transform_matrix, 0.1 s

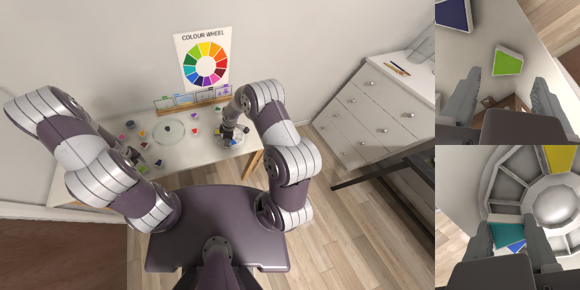R 445 -57 856, 0 0 -100, 99 -15 0, 38. L 283 408 865, 0 0 -100, -86 51 0, 60. Base. Head 0 60. Camera 9 2 1560, 50 0 -87, 0 -100 0
right matrix: 0.152 0.988 -0.003 0.445 0.988 -0.152 -0.002 -0.057 -0.002 -0.002 -1.000 0.856; gripper: 0.038
left matrix: -0.508 -0.861 0.000 0.283 -0.861 0.508 0.004 0.408 -0.003 0.002 -1.000 0.865; gripper: 0.060
base: 0.000 0.000 0.000
head: -0.001 1.051

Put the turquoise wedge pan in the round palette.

right matrix: 0.152 0.988 -0.003 0.444 0.988 -0.152 -0.002 -0.057 -0.002 -0.002 -1.000 0.855; gripper: 0.032
left matrix: -0.508 -0.862 -0.001 0.282 -0.862 0.508 0.003 0.406 -0.003 0.002 -1.000 0.862
